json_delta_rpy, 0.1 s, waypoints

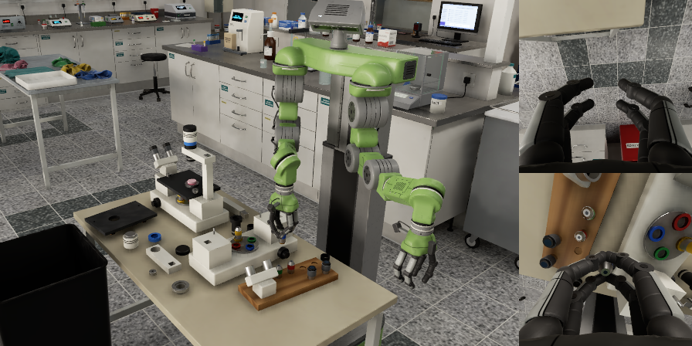R 396 150 140, 1 1 -100, 34 -94 0, 0, tips 19 -4 145, 18 5 146, -18 4 146, -18 -4 146. L 312 604 177, 0 0 -100, -99 10 0, 35, tips 18 25 147, 18 -25 147, -18 -25 147, -18 25 147. Base. Camera 1370 1241 976, -57 -72 -39, -79 62 2

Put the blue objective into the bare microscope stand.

{"right": {"position": {"x": 64.7, "y": -78.0, "z": -3.0}, "rotation": {"roll": -0.6, "pitch": 0.3, "yaw": 36.7}, "grip": 0.01, "thumb": {"thumb_x": -0.3, "thumb_y": 31.1, "thumb_z": -22.9}, "index": {"index_x": 0.0, "index_y": -44.6, "index_z": -37.7}, "middle": {"middle_x": 0.0, "middle_y": -44.4, "middle_z": -38.2}, "ring": {"ring_x": 0.0, "ring_y": 44.6, "ring_z": -38.3}}, "left": {"position": {"x": 0.5, "y": 0.5, "z": 0.1}, "rotation": {"roll": -0.2, "pitch": 0.2, "yaw": 0.7}, "thumb": {"thumb_x": 0.0, "thumb_y": -0.2, "thumb_z": -0.5}, "index": {"index_x": 0.0, "index_y": -0.1, "index_z": -0.2}, "middle": {"middle_x": 0.0, "middle_y": -0.1, "middle_z": -0.2}, "ring": {"ring_x": 0.0, "ring_y": 0.1, "ring_z": -0.2}}}
